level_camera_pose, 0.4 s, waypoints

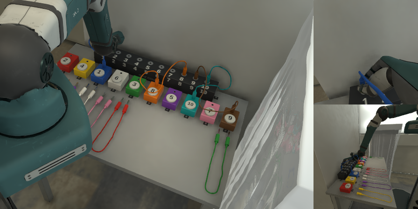R -132 830 1071, -44 71 55, 78 0 63, 3, tips 15 34 125, 15 61 126, 7 44 74. Base. Camera 1653, 7 75 66, 100 -9 0
R467708518456571555578500563003t500500500i500500500m500500500 B500500500

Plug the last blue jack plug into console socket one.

R467708518456571555578500563000t502525490i504475490m500500495
